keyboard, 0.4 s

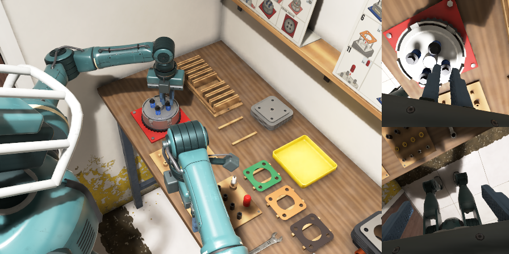R -9 759 454, 0 100 0, 32 0 -95, 110. L -81 950 949, 0 100 1, 99 0 -11, 16. Base. Camera 1047, 0 75 66, 100 0 0

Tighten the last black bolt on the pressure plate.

L> r5 w1 z8
